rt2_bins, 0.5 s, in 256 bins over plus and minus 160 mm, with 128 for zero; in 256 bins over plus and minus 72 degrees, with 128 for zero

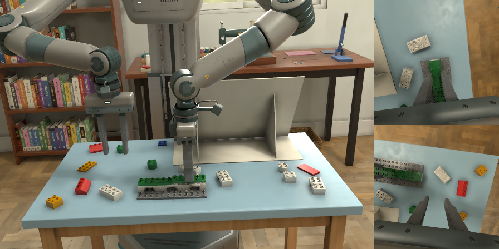R 531 -57 108, 0 0 -100, 15 -99 0, 46. L 555 161 50, 0 0 -100, 99 14 0, 25. Base. Camera 1476 335 557, -92 -17 -36, -17 98 -5

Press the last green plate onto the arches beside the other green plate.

0 128 128 128 128 128 128 164 127 128 116 128 128 128 255 128 128 128
